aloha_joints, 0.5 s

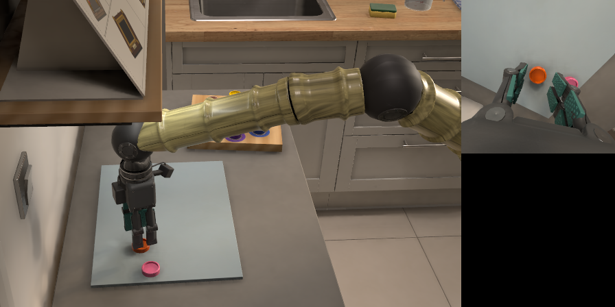R joints 128 -13 -33 73 36 -67 -33, 900 -325 917, 0 0 -100, -8 100 0, 50. Torso joints 469. Camera 1083 715 1833, -28 -78 -56, -95 32 3
[2.233, -0.222, -0.574, 1.273, 0.625, -1.178, -0.581, 0.45, 0.469]

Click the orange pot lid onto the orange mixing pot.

[2.233, -0.221, -0.575, 1.275, 0.625, -1.175, -0.583, 0.45, 0.469]
